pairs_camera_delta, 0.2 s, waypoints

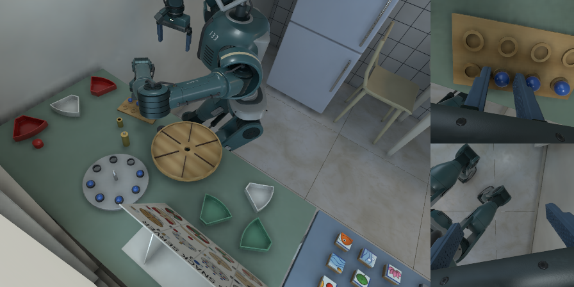R -167 -406 1062, -14 60 78, -92 -37 12, 110. L -296 -162 1130, -14 58 80, -90 -42 15, 31. Base. Camera 870, 14 -59 -79

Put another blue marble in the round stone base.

R: position x=+0 y=+0 z=+0 | L: position x=+0 y=+0 z=+0 rotation rx=-0.2 ry=+0.1 rz=+0.0 grip=-16 | base forward=+0 left=+0 turn_left=+0.0
